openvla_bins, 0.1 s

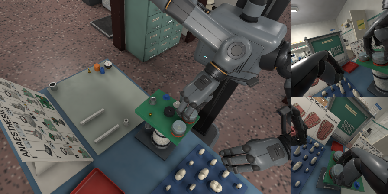R 147 50 593, -6 63 78, -83 40 -39, 34, tips 18 21 124, 26 71 125, 6 71 125, -13 42 57. L 225 163 519, -61 37 70, 74 -5 67, 0, tips 15 -38 123, 24 -49 124, 6 -50 124, -13 -51 121. Base. Camera 723, 7 -63 -77

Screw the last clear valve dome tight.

128 128 128 125 152 159 52 128 123 129 128 130 128 128 130 129 128 128 128 128 128 128 128 128 128 0 128 128 128 128 128 128 128 128 128 128 128 128 128 128 128
